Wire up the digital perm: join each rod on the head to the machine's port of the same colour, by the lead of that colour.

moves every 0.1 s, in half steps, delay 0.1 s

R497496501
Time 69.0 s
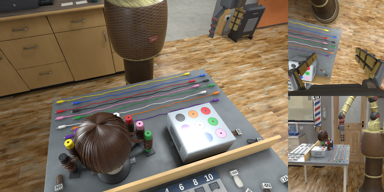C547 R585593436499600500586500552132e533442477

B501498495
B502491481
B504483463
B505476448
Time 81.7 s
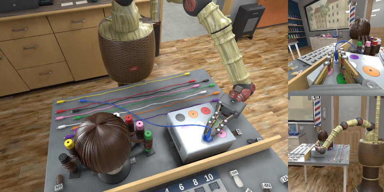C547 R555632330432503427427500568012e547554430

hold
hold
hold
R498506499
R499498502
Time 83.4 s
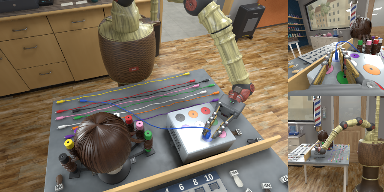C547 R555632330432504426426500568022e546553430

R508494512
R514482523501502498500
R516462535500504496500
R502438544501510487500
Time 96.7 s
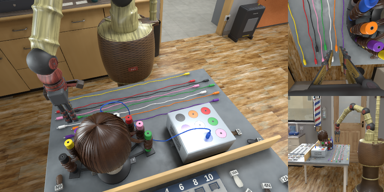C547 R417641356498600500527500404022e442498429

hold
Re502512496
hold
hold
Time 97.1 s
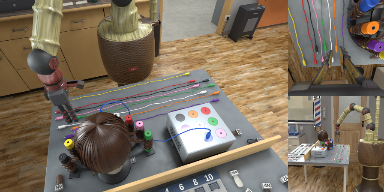C547 R417641356498600499527499404022e442498429

R502510501
R504528502
R507550503
R506556500499500502500
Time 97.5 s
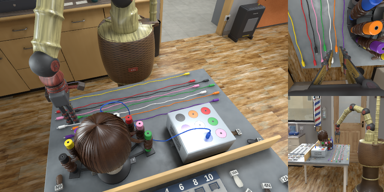C547 R417644356498600499528500404022e442500428

R506556502
R504542502
R503526503
R501514503500500500478
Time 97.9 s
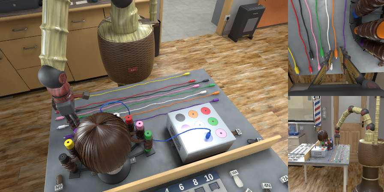C547 R418656356497600500528500404022e441507424

R502506501
R502504501
hold
hold
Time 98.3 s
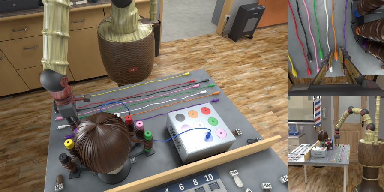C547 R418659356498600500527500404021e441509422

hold
hold
hold
hold
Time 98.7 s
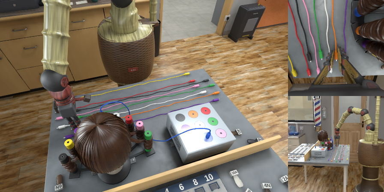C547 R418659356498600500528500404012e441509422

R501488503
R501474503501500498500
R499448502504506491500
R499424502509516478500
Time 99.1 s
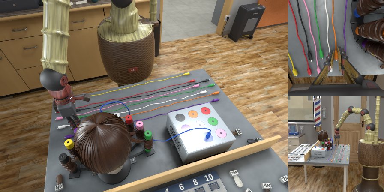C547 R418657356498600500528500404012e441508423

R498406499517528457500
R499400497523538438500
R502406494518544423500
R506414496510548418500
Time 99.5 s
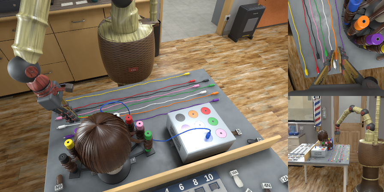C547 R418640356525596508510506401012e433505425

R513420499498550415500
R520424499488554417500
R529430499475556423500
R537438494467560428500
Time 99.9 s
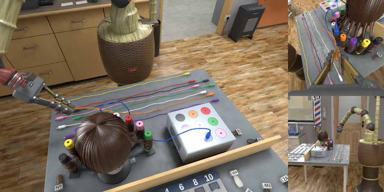C547 R420624354574567490479509403012e416510429

R549450486460564438500
R558466479460564449500
R560488470466556462500
R556510469472544473500
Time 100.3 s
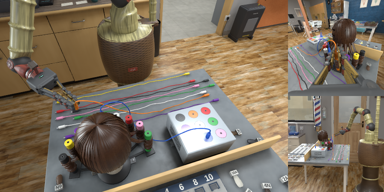C547 R430613351579523443441502419012e413510437

R541522474482528486500
R527522483492514494500
R514512493
R509504499
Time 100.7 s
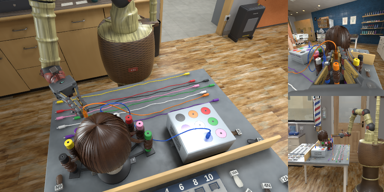C547 R438617345566505425425500434012e417517432

Re504512500
hold
hold
hold
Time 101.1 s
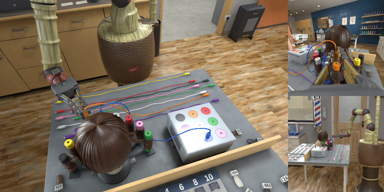C547 R439618345566505425425500434012e418518432

R501502503
R501508503
R503512503
R504514502
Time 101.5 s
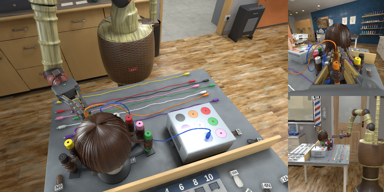C547 R439620345566505425425500434012e418519432

R502514501
R501514503
R501516503
R501518503
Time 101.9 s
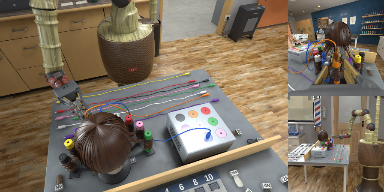C547 R440622345566504425425500434012e417522430

R503520503
R504524502
hold
hold
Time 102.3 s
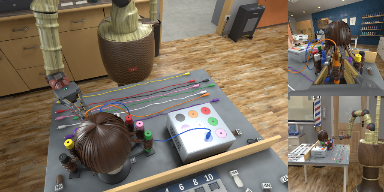C547 R439624345566502425425499434012e416525429

hold
R504506502
R502498501
R502496501
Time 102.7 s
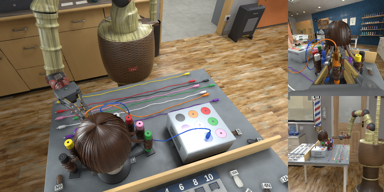C547 R439624345566503425425500434012e416525429

R501496503
R501496503
hold
hold
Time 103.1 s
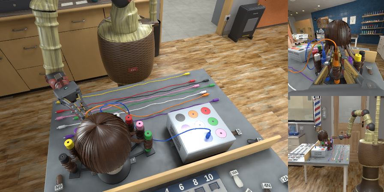C547 R440624344566504425425500434012e417523430

R501496503500502500510
hold
hold
hold
hold
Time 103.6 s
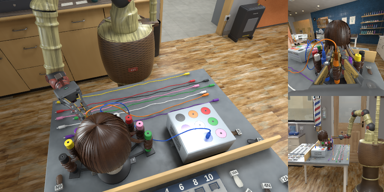C547 R440624344566504425425500434014e417523430

hold
R500494506
R492494514
R486482524499496502500
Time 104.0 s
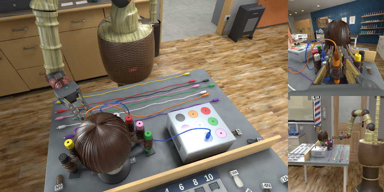C547 R439624345566504425424500434022e417523430

R482464534498492506500
R496438542497482514500
R525416549494466526500
R561412551487450536500
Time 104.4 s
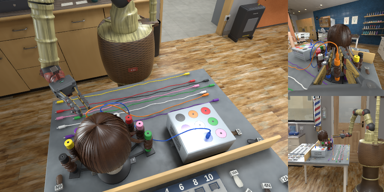C547 R437617351570507429429496430022e415517435

R595430554482434544500
R614456553475422550500
R622476550470414552500
R622492546464412550500
